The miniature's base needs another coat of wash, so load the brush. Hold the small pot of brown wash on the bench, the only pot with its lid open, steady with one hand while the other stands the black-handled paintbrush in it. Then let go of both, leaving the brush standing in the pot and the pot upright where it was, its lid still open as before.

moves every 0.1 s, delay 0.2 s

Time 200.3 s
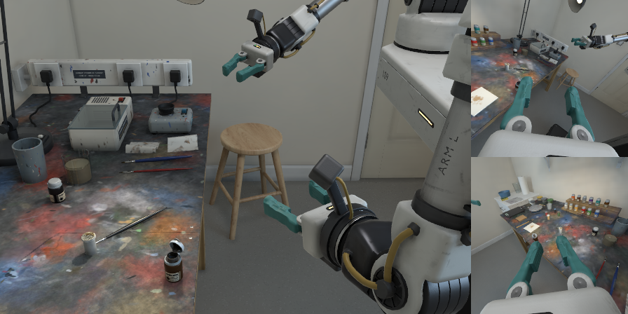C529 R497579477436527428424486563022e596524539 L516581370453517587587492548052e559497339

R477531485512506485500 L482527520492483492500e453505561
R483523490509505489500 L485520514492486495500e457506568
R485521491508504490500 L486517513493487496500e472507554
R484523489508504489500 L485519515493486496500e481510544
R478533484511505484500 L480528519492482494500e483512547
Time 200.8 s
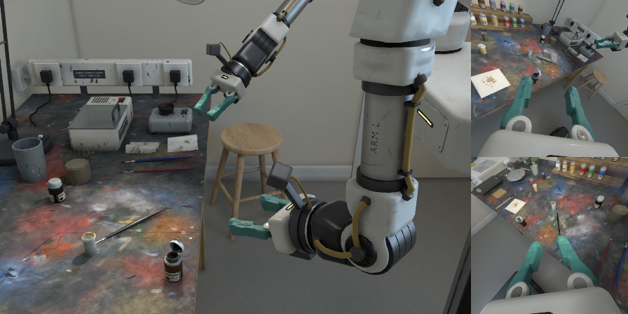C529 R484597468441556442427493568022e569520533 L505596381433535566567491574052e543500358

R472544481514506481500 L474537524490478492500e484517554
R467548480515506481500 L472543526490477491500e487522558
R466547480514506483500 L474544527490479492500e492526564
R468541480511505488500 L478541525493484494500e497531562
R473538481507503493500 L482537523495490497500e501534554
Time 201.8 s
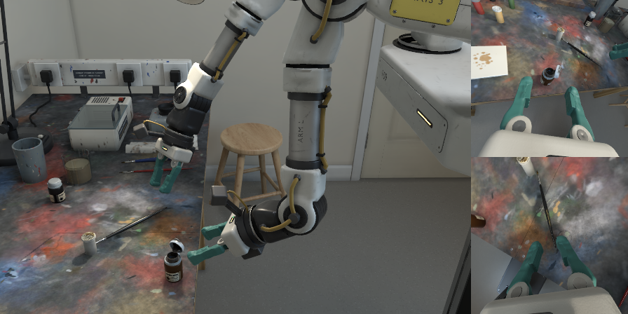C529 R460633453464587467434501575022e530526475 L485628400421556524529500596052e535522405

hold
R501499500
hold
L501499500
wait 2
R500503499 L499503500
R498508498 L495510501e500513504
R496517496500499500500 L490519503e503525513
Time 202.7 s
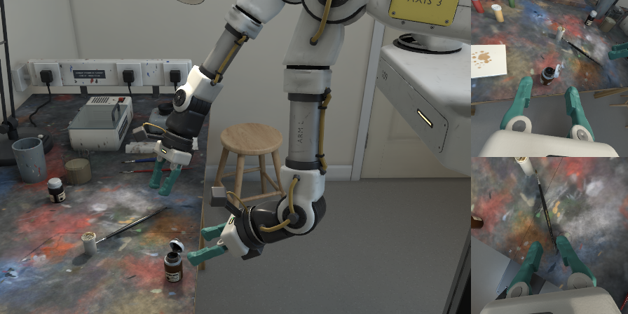C529 R460633453463587468434500575022e529528474 L485628401420556524529501596052e535523407

R494523495501498500500 L485526505
R495525495 L481528507e508538517
R497523497 L479526507e508537513
R500517498 L481520508e506527506
R501512499 L484514506e501521497
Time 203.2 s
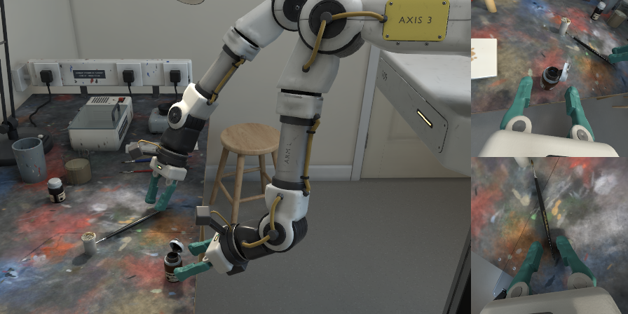C529 R457643451464588467433500574022e530539471 L478639403421556524529500596052e536535412

R501507499 L489509504
R501504500 L493505502
R501505500 L496503501
hold
hold
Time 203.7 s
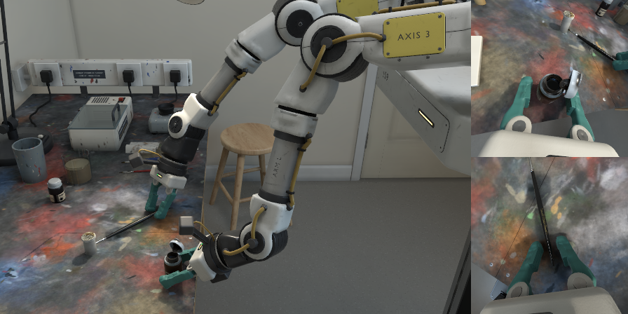C529 R457647451464587467433500574022e531546470 L471645405420556524529501596052e538544412

R501505500500500500490 L500499500500500500475
R501505500500500500490
R501505500500500500490
hold
hold
R501504499500500500493
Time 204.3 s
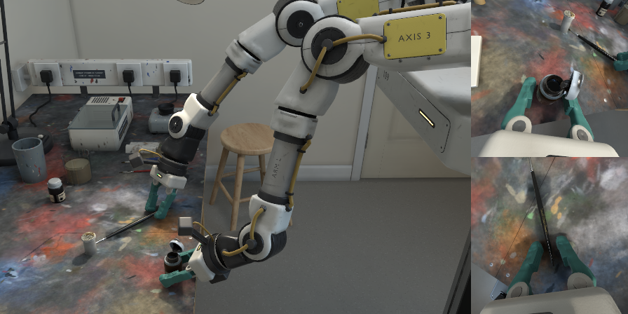C529 R457647451463587467433500574022e531546470 L471645405420556524529501596032e538545412

R501504499500500500493 L500499500501500500494
R501504499500500500493
R502504499500500499491
hold
hold
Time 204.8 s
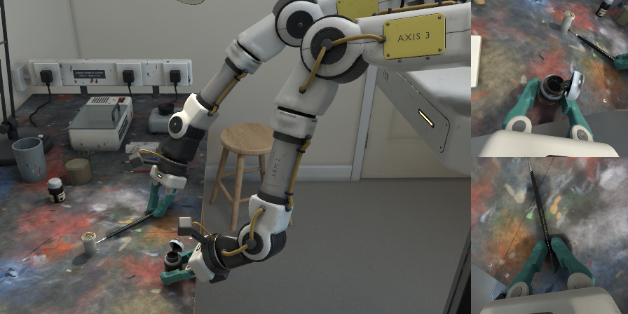C529 R457647451463587467433500574007e531546470 L471645405420555524529500596031e538545412

R502503499500500500500
hold
L500500500
hold
hold
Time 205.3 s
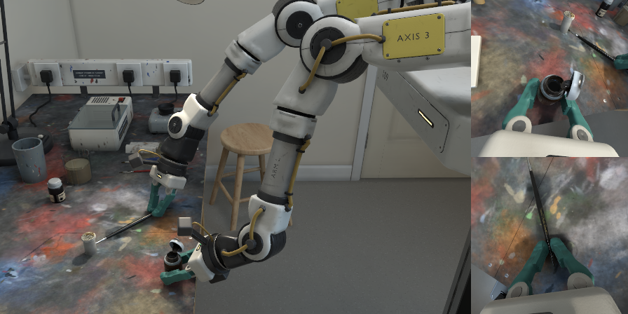C529 R456647452464587467433500574004e531546470 L471645405420555524529500596031e538545412

R501499500
hold
hold
hold
hold
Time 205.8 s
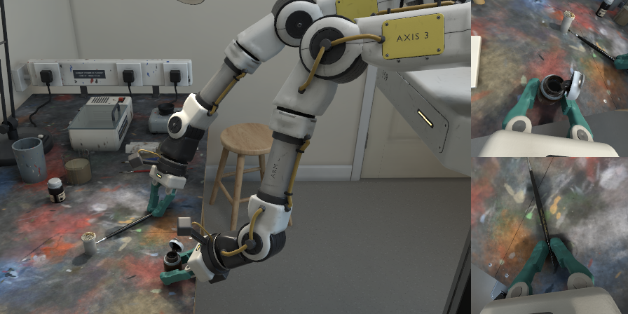C529 R456647452464587467433500574004e531546470 L471645405420555524529500596031e538545412

hold
R500496501
R500491502
R498483504
R498476506
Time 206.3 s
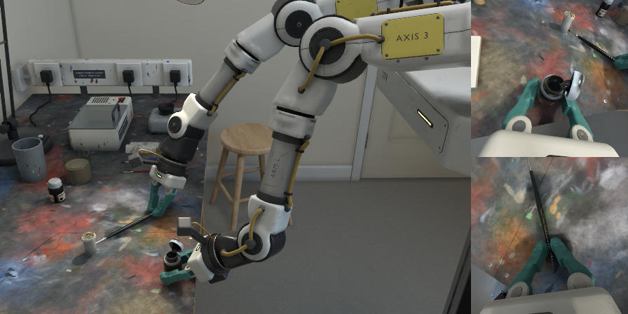C529 R456647452464587467433500574004e531546470 L471645405420555524529500596031e538545412

R497472508
R497471507
R498477505
R499484503
R501492501
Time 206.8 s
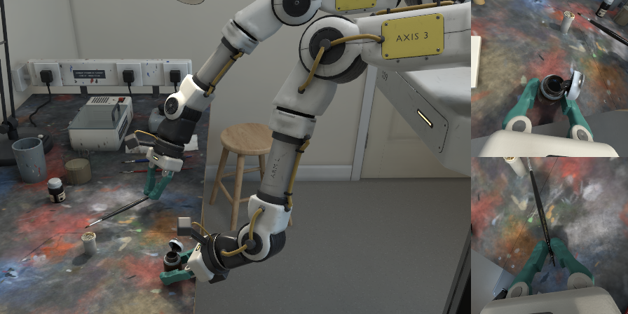C529 R455636455464587467433500574004e529535472 L471645405420555524529500596031e538545412

hold
hold
R501499500
hold
hold
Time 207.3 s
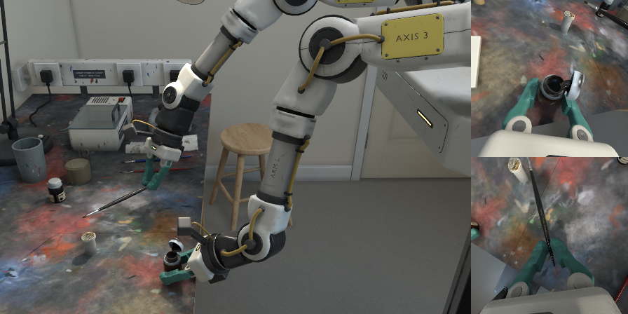C529 R454632456464587467433500574004e529532472 L471645405420555524529500596031e538545412

hold
R502498499
hold
hold
hold
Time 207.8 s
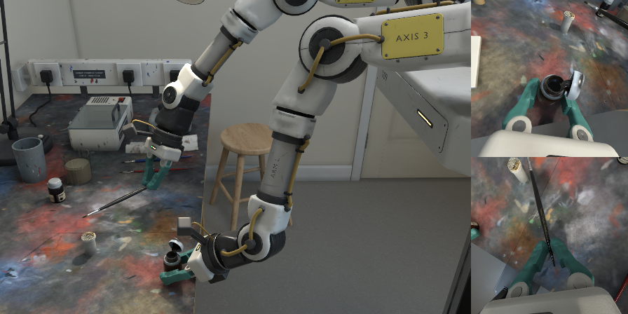C529 R454632456464587467433500574004e529532472 L471645405420555524529500596031e538545412

R502494500
R502487500500499501500
R501475498501496502500
R501466497503491504500
R501461495506480509500
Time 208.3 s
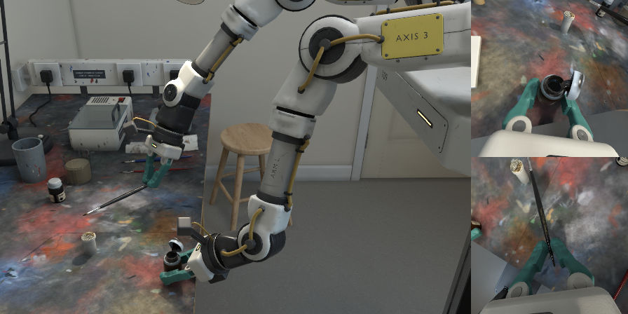C529 R455630455464587467433500574004e529529473 L471645405420555524529500596031e538545412

R501461494509470514500
R501463493511463518500
R501465492512461520500
R501466491513461522500
R501467490513461522500
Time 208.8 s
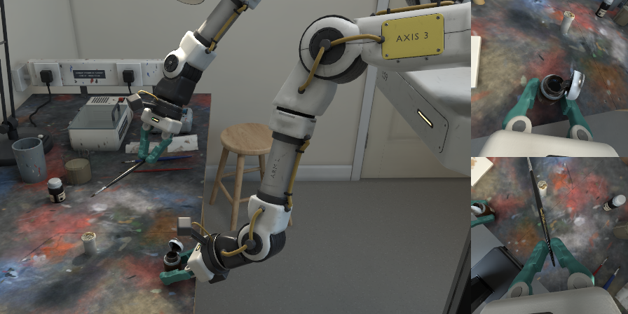C529 R455613453461584463413479544004e532515477 L471645405420555524529500596031e538545412

R501468488513462523500
R501469485512463523500
R502472481513464524500
R502475478513464525500
R502479474514465526500
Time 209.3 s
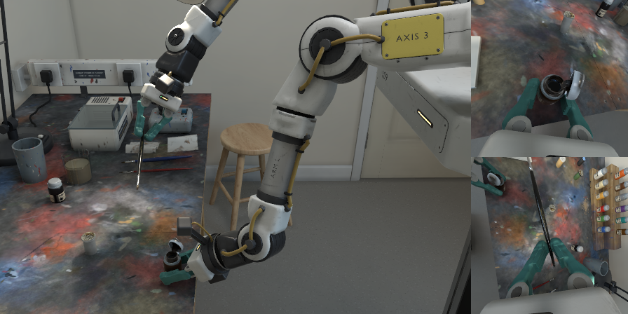C529 R455597448457578455421443478004e536506486 L471645405420555524529500596031e538545412

R503483471514466527500
R503487468515467528500
R504492468515468528500
R503495467515469528500
R504498467516470528500
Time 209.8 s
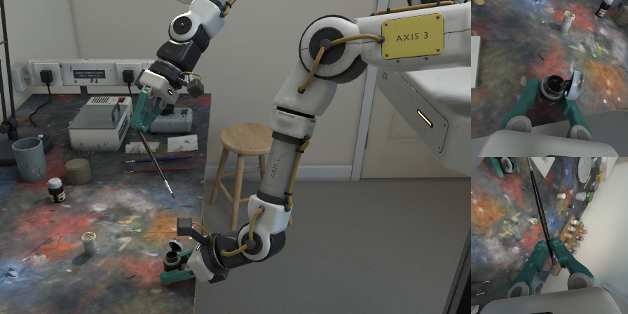C529 R456588435453570446479432430004e538506491 L471645405420555524529500596031e538545412

R505501465517470529500
R506504464517472527500
R508510465513480520500
R509515469508489512500
R509518479503496505500
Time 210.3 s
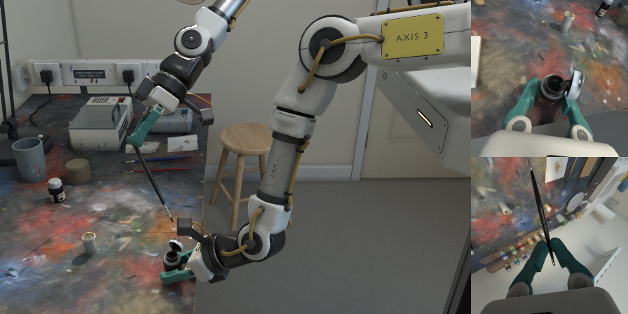C529 R457588418451563440546460421004e535513490 L471645405420555524529500596031e538545412

R507516488
R505511496
R504506499
hold
hold
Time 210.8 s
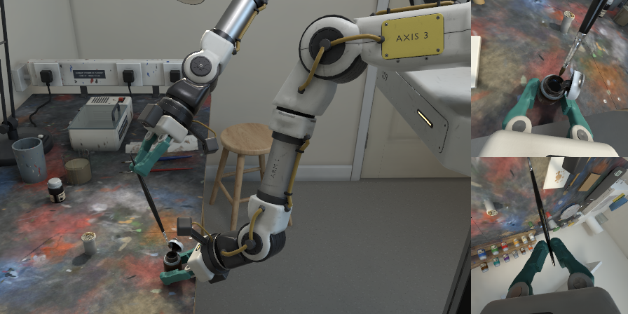C529 R460596409450562439558471424004e532518485 L471645405420555524529500596031e538545412

R501500500
hold
hold
R501501500
R501503499
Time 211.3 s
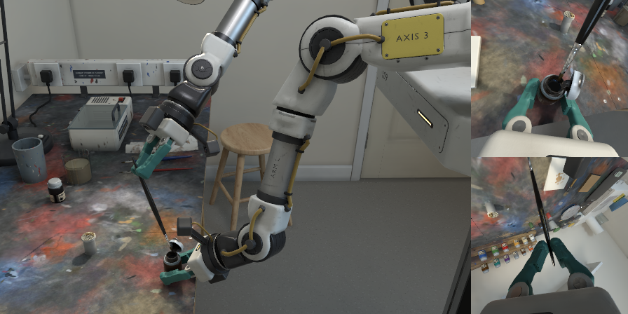C529 R461596409451562439558471423004e532518485 L471645405420555524529500596031e538545412

R501507499500500501500
R502510498
R504513498
R505515498
R506515499
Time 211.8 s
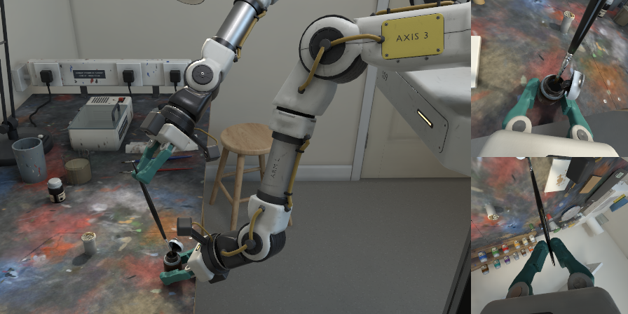C529 R461599408450562439558471423004e532521485 L471645405420555524529500596031e538545412

R506515499
R505514498
R505513498
R504509498
R503505499
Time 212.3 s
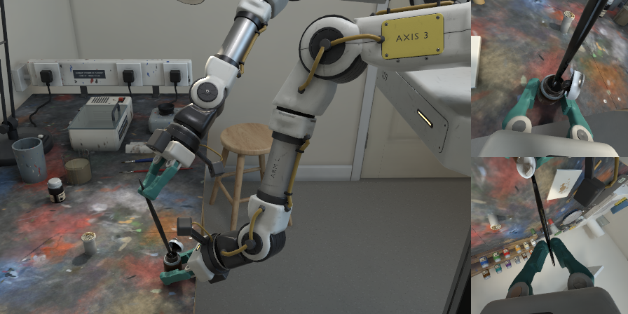C529 R463607408450562439558472424004e531527485 L471645405420555524529500596031e538545412

hold
R501500500
hold
hold
hold
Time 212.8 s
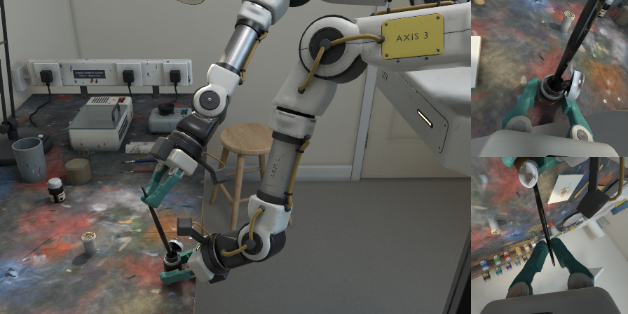C529 R464610407450562439558472423004e531529485 L471645405420555524529500596031e538545412

R501499500501500500530
hold
hold
hold
hold
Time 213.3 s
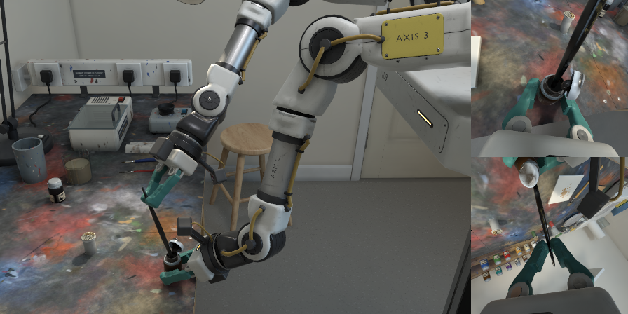C529 R464610407450562440558472423004e531528484 L471645405420555524529500596031e538545412

hold
L501499500500500500521
R504498502
R507496505
R514493510
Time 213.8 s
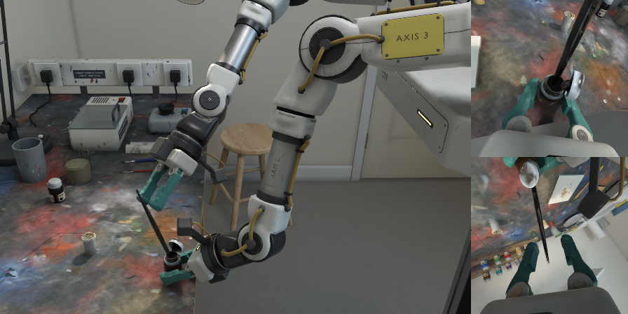C529 R464610407450562440558472423036e531528484 L471645405420555524529500596031e538545412

R521490515
R526489520 L504497499
R528488522 L508494498
R529488522 L516487495
R529487521 L523481493
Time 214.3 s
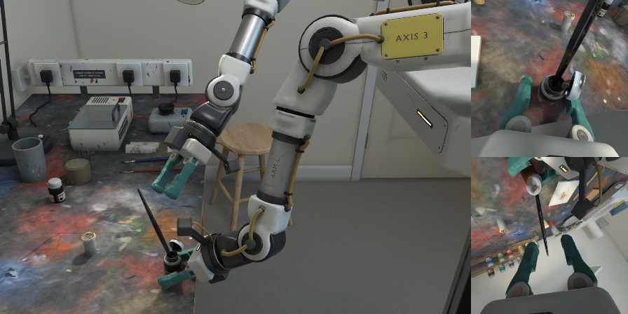C529 R471607413450562440558472423036e533522491 L471645405420555524529500596052e538545412

R527488520 L529474491
R525489518 L533470490
R519492514 L534467490
R512494509 L532467490
R506497504 L525473492e503476502
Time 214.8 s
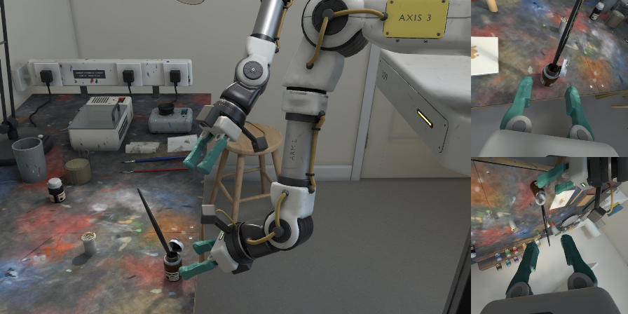C529 R484601424450562440558472423036e540514503 L482636402420556524529500596052e539534416

L517482494
L509490497
hold
hold
hold
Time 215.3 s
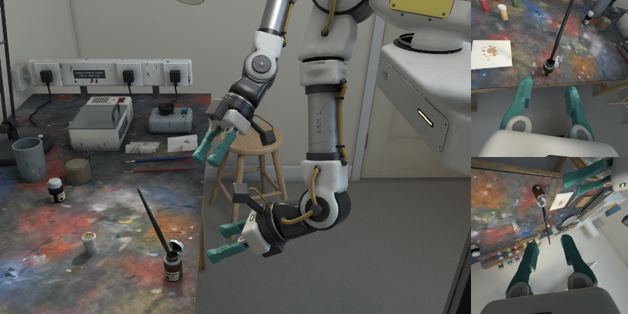C529 R487600426450562440558472423036e542513506 L493624398420556524529500596052e541524418

hold
hold
hold
hold
hold
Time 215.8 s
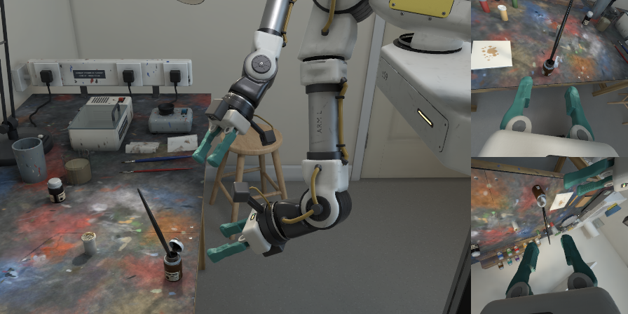C529 R487600426450562440558472423036e542513506 L493624398420555524529500596052e541524418

hold
hold
hold
hold
hold
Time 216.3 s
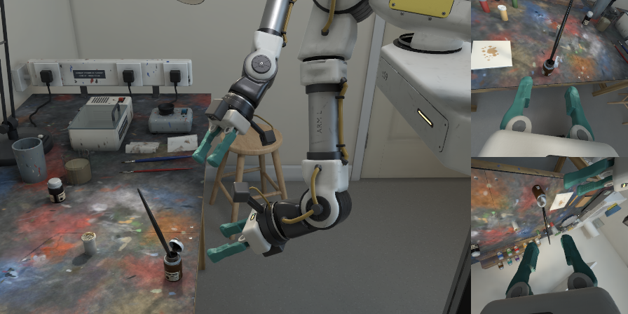C529 R487600426450562440558472423036e542513506 L493624398420555524529500596052e541524418

hold
hold
hold
hold
hold
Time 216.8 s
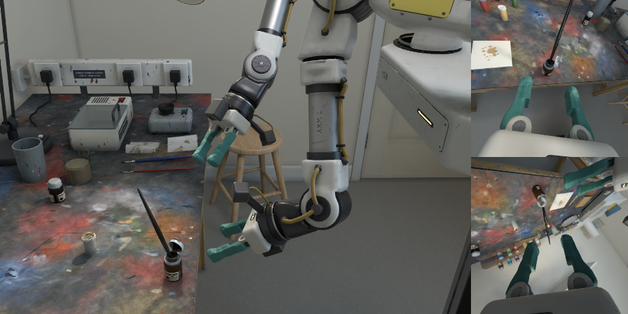C529 R487600426450562440558472423036e542513506 L493624398420555524529500596052e541524418

done
